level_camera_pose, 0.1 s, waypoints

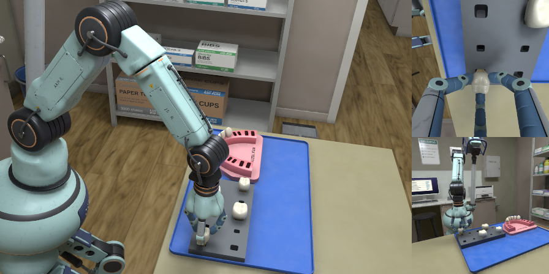R 33 838 733, 0 100 -1, 77 0 -64, 30, tips 0 -22 146, 20 12 146, -20 12 146. Base. Camera 905, 3 59 81, 100 -5 0
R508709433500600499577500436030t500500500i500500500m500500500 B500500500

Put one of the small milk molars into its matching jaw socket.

R508704434500600499577500436015t500514494i483490491m518490491
